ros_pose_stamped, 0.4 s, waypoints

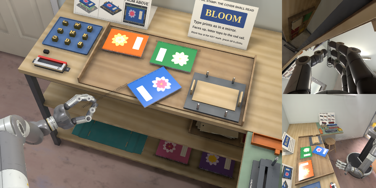R 744 159 14, 76 -65 7, 45 59 67, 9, tips 0 -17 176, 30 8 177, 0 16 178, -30 7 177. Base. Camera -32 -344 1303, 56 19 -81, 32 -95 -1
pose: {position: {x: 0.7442, y: 0.1585, z: 0.0143}, orientation: {x: 0.450, y: 0.512, z: 0.008, w: 0.731}}
gripper: {position: 0.0093}
thumb: {thumb_x: 0.0000, thumb_y: -0.0168, thumb_z: 0.1756}
index: {index_x: 0.0303, index_y: 0.0076, index_z: 0.1772}
middle: {middle_x: 0.0000, middle_y: 0.0158, middle_z: 0.1784}
ring: {ring_x: -0.0303, ring_y: 0.0066, ring_z: 0.1771}
base: {forward: 0.0000, left: 0.0000, turn_left: 0.000}

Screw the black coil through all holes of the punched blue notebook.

pose: {position: {x: 0.7433, y: 0.1574, z: 0.0158}, orientation: {x: 0.605, y: 0.318, z: 0.274, w: 0.676}}
gripper: {position: 0.0000}
thumb: {thumb_x: 0.0000, thumb_y: -0.0132, thumb_z: 0.1743}
index: {index_x: 0.0303, index_y: 0.0075, index_z: 0.1773}
middle: {middle_x: 0.0000, middle_y: 0.0117, middle_z: 0.1773}
ring: {ring_x: -0.0303, ring_y: 0.0073, ring_z: 0.1772}
base: {forward: -0.0001, left: 0.0000, turn_left: 0.000}
